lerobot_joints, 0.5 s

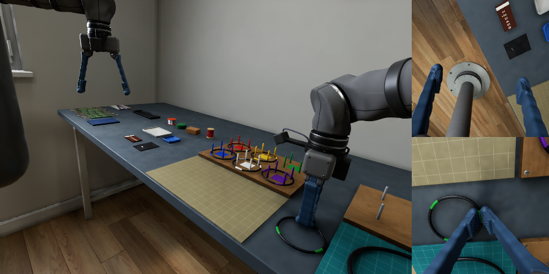R joints 84 55 -107 103 -122 83 -55, 497 -306 12, 0 0 -100, 99 -15 0, 3. L joints 106 64 -103 110 -117 107 -129, 480 338 210, 1 0 -100, 64 -77 1, 124. Camera 58 -290 301, 83 47 -31, 51 -86 8
{"right_j1.pos": 83.7, "right_j2.pos": 54.9, "right_j3.pos": -106.5, "right_j4.pos": 102.6, "right_j5.pos": -122.4, "right_j6.pos": 82.6, "right_j7.pos": -55.2, "right_grip.pos": 2, "left_j1.pos": 106.1, "left_j2.pos": 63.5, "left_j3.pos": -103.1, "left_j4.pos": 110.3, "left_j5.pos": -117.3, "left_j6.pos": 107.5, "left_j7.pos": -128.6, "left_grip.pos": 100}

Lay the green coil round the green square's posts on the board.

{"right_j1.pos": 91.8, "right_j2.pos": 58.2, "right_j3.pos": -106.4, "right_j4.pos": 109.7, "right_j5.pos": -120.8, "right_j6.pos": 90.1, "right_j7.pos": -51.6, "right_grip.pos": 0, "left_j1.pos": 106.1, "left_j2.pos": 63.5, "left_j3.pos": -103.1, "left_j4.pos": 110.3, "left_j5.pos": -117.3, "left_j6.pos": 107.5, "left_j7.pos": -128.6, "left_grip.pos": 100}
